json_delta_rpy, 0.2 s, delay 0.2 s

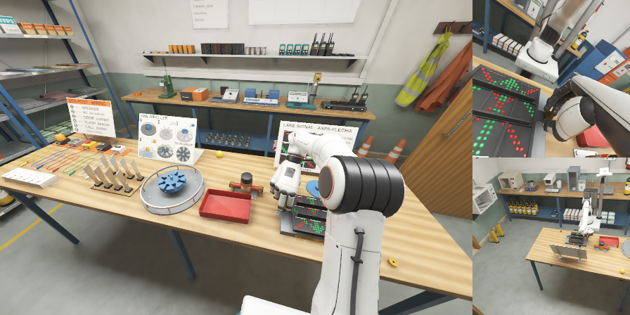R 506 61 72, -7 0 -100, -96 28 6, 15, tips 22 48 175, 34 84 178, 9 84 177, -14 60 80, -31 59 72. Base. Camera 27 176 656, 79 18 -59, 23 -97 0

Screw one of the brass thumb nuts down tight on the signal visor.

{"arm": {"position": {"x": -0.3, "y": -0.2, "z": 2.1}, "rotation": {"roll": -0.1, "pitch": -0.1, "yaw": 5.9}, "grip": 0.13, "thumb": {"thumb_x": 0.0, "thumb_y": -6.2, "thumb_z": 1.1}, "index": {"index_x": 0.9, "index_y": 4.6, "index_z": 1.0}, "middle": {"middle_x": 0.0, "middle_y": 4.0, "middle_z": 1.0}}}
